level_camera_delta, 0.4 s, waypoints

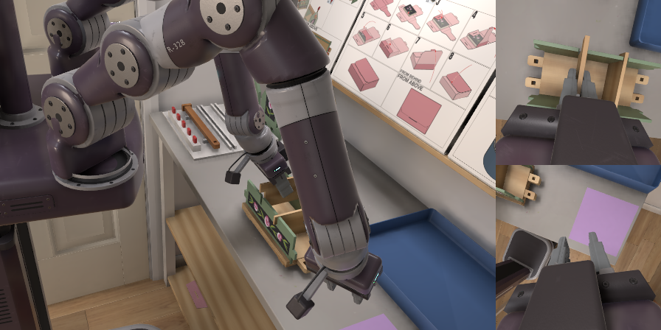R 190 551 537, 28 87 41, 82 0 -57, 34. L 124 632 911, 45 87 21, 43 0 -90, 10. Base. Camera 734, 4 53 85, 100 -7 0

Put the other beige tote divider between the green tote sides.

R500500500 L499524500500500500490 B500500500
